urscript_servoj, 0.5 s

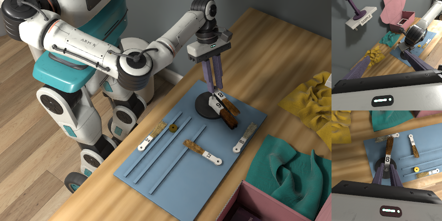R joints 75 -3 -87 81 -125 100 112, 490 38 115, 32 -19 -93, -51 -86 0, 22. L joints 31 57 14 131 -91 92 -9, 437 252 387, 62 -51 -60, -73 -65 -21, 128. Torso joints 384. Camera 728 -759 1041, -29 54 -79, 89 46 0
servoj([1.3172, -0.0456, -1.5143, 1.4060, -2.1885, 1.7446, 1.9462]) # right
rq_move(211) # right
servoj([0.5436, 0.9876, 0.2370, 2.2789, -1.5874, 1.6032, -0.1497]) # left
rq_move(0) # left
set_torso([0.384])

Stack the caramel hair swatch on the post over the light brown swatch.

servoj([1.3098, -0.0463, -1.5202, 1.4013, -2.1944, 1.7372, 1.9490]) # right
rq_move(255) # right
